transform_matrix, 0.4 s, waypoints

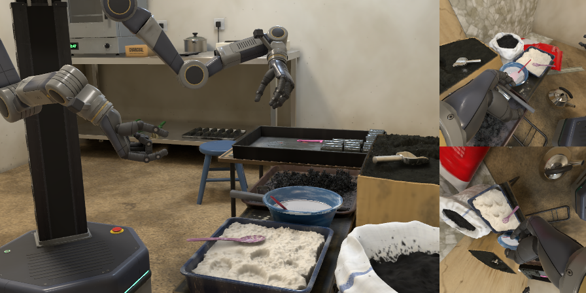R 577 167 288, 34 94 -9, -1 -10 -100, 13, tips 15 27 124, 16 66 125, 6 44 74, -10 40 66, -22 39 60. L 294 586 312, 3 -58 -82, -97 -20 11, 56, tips 15 -11 124, 24 -83 125, 6 -82 125, -10 -40 66, -21 -39 60. Camera 1610 -148 538, -89 39 -24, 41 91 -3
right matrix: 0.940 -0.006 0.341 0.577 -0.340 -0.095 0.936 0.167 0.027 -0.995 -0.092 0.288; gripper: 0.013; thumb: 0.015 0.027 0.124; index: 0.016 0.066 0.125; middle: 0.006 0.044 0.074; ring: -0.010 0.040 0.066; little: -0.022 0.039 0.060
left matrix: 0.223 -0.974 0.028 0.294 -0.792 -0.198 -0.577 0.586 0.568 0.106 -0.816 0.312; gripper: 0.056; thumb: 0.015 -0.011 0.124; index: 0.024 -0.083 0.125; middle: 0.006 -0.082 0.125; ring: -0.010 -0.040 0.066; little: -0.021 -0.039 0.060

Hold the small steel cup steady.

right matrix: 0.940 -0.006 0.341 0.577 -0.340 -0.096 0.936 0.167 0.027 -0.995 -0.092 0.188; index: 0.015 0.067 0.125; middle: 0.006 0.043 0.074; ring: -0.010 0.040 0.067; little: -0.021 0.039 0.060
left matrix: 0.224 -0.974 0.029 0.295 -0.792 -0.199 -0.577 0.587 0.568 0.106 -0.816 0.211; gripper: 0.057
